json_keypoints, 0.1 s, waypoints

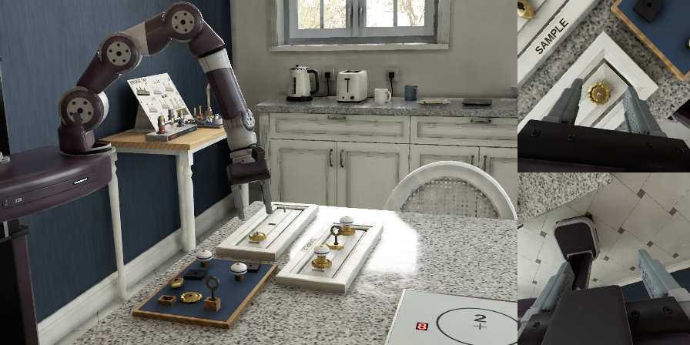R 288 -318 286, 0 0 -100, 0 -100 0, 94. L 420 366 92, 28 -18 -94, -72 -69 -8, 59. Base. Camera 1188 -900 551, -50 84 -24, 86 50 -3
{"right": {"points": [288.5, -317.9, 405.6, 288.3, -261.1, 285.6, 288.3, -375.1, 285.7]}, "left": {"points": [386.6, 388.4, 205.2, 391.9, 339.0, 89.0, 448.6, 394.0, 95.2]}, "base": [0.0, 0.0, 0.000]}

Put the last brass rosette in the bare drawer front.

{"right": {"points": [288.5, -318.6, 405.5, 288.4, -261.5, 285.5, 288.4, -375.5, 285.5]}, "left": {"points": [395.6, 348.1, 220.9, 387.8, 320.7, 97.8, 463.2, 337.7, 114.7]}, "base": [0.9, 0.5, -0.001]}
